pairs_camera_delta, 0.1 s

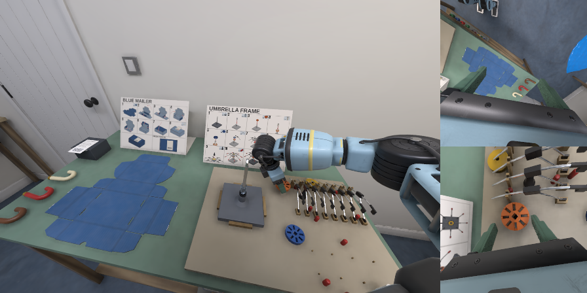R 245 150 614, 46 70 55, 8 58 -81, 72. L -513 7 99, 0 81 59, -98 12 -17, 110. Base. Head -12 36. Camera 1355, 0 -81 -59

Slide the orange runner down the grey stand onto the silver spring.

R: position x=+18 y=+13 z=+7 rotation rx=+0.1 ry=-0.2 rz=+0.1 | L: position x=+1 y=+0 z=+0 | base forward=+0 left=+0 turn_left=+0.0
